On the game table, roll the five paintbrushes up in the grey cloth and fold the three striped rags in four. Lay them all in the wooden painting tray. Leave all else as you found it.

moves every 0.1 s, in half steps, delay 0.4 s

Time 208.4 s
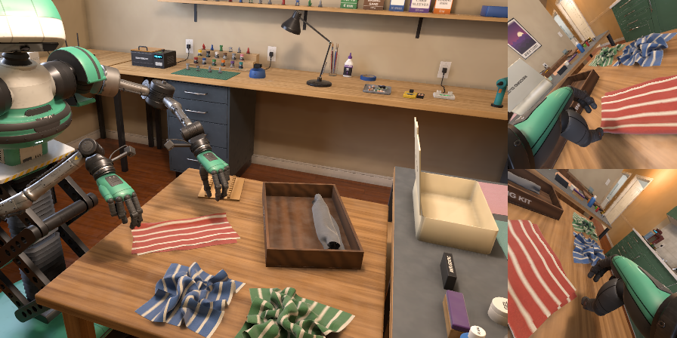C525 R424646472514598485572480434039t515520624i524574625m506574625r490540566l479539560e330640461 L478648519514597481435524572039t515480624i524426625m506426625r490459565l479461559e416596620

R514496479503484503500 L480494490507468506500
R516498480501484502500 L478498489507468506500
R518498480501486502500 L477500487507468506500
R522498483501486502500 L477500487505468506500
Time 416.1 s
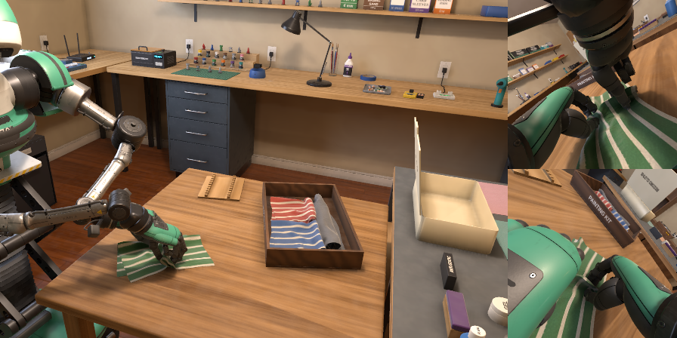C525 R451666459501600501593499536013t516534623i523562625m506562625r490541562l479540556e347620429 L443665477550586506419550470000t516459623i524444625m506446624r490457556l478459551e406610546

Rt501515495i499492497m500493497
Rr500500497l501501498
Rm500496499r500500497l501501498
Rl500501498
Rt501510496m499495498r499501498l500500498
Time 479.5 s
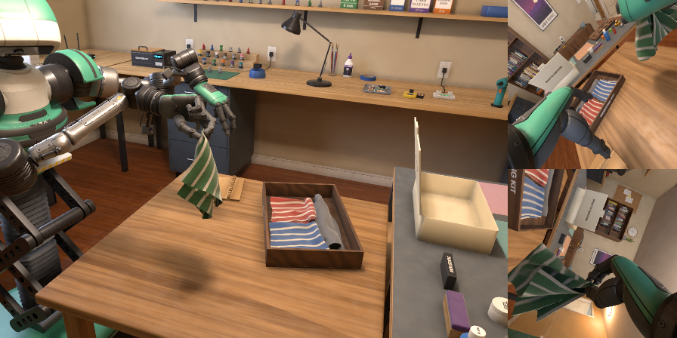C525 R475577461545531416589491545000t517541622i523557624m506556624r490543556l478542551e375590434 L477596527506600496414507551096t515512623i524396625m506394625r490460566l479461560e421585611

R498414501e511456512
R500562500e488532492
R502690501e468596480
R503560497e490532491
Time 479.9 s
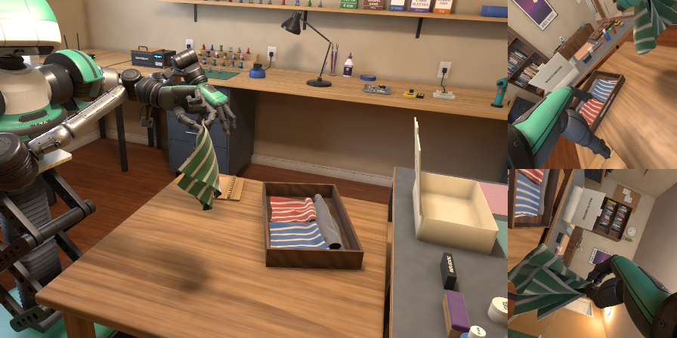C525 R475570461545531416589491545000t517541622i523557624m506556624r490543556l478542551e377585434 L477596527506600496414507551096t515512623i524396625m506394625r490460566l479461560e421586611

R501364498e521432512
R494446505e506476502
R493646508e473574486
R501604498e482552489
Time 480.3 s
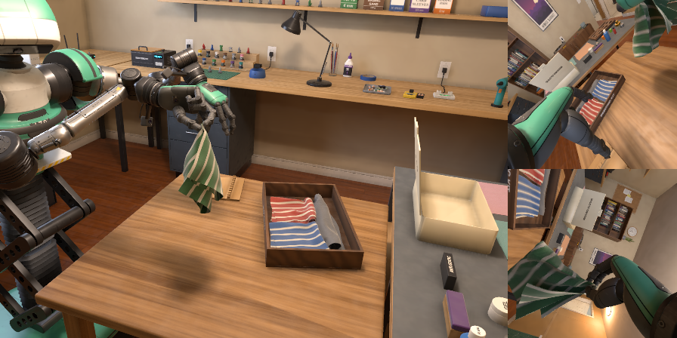C525 R475572461545531416589491545000t517541622i523557624m506556624r490543556l478542551e375589434 L477595527506600496414507551096t515512623i524396625m506394625r490460566l479461560e420585611

R503430497e511466505
R498384501
R494452507
R498494501
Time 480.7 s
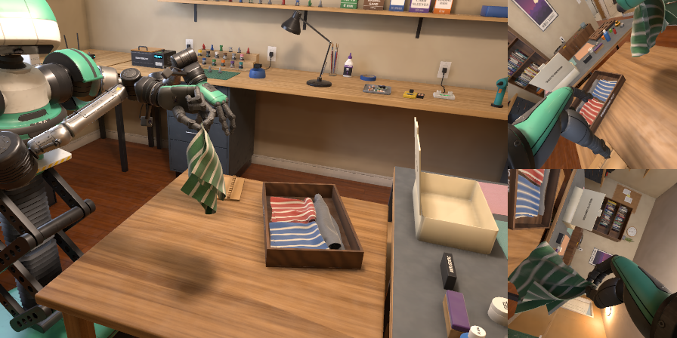C525 R474572462546531416589491545000t517541622i523557624m506556623r490543556l478542551e375589434 L477595527506600496414507551096t515512623i524396625m506394625r490460566l479461560e421585611

hold
R501502496
hold
hold
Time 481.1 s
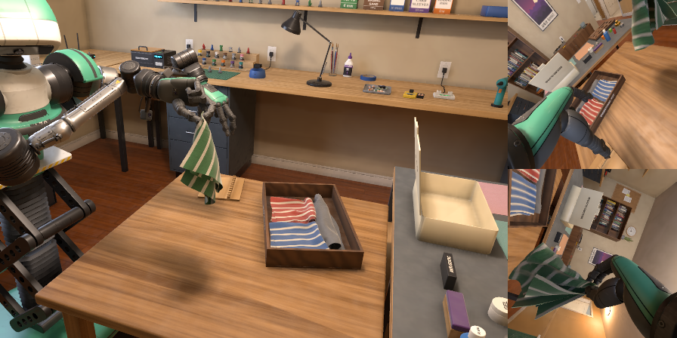C525 R474567461546531416589491545000t517541622i523557624m506556623r490543556l478542551e377584435 L477595527506600496414507551096t515512623i524396625m506394625r490460566l479461560e421585611

R500500500
hold
hold
hold
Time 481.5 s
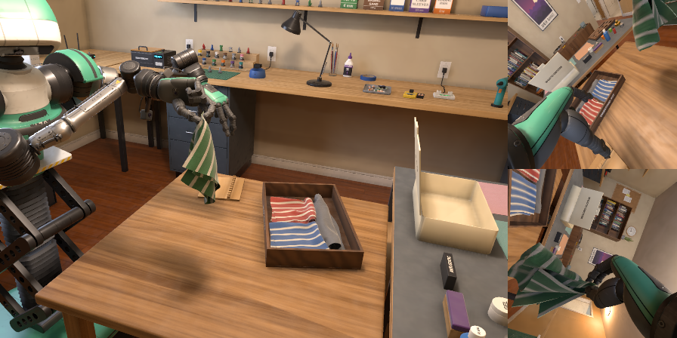C525 R475567461545531416589491545000t517541622i523557624m506556623r490543556l478542551e377584435 L477596527506600496414507551096t515512623i524396625m506394625r490460566l479461560e421585611

hold
hold
hold
hold
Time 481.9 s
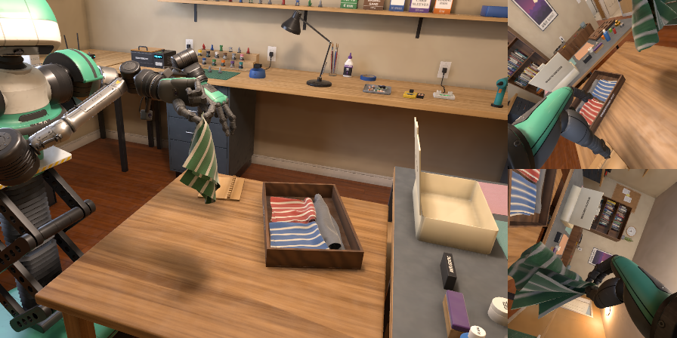C525 R475567461546531416589491545000t517541622i523557624m506556623r490543556l478542551e377584435 L477596527506600496414507551096t515512623i524396625m506394625r490460566l479461560e421585611

hold
hold
hold
hold
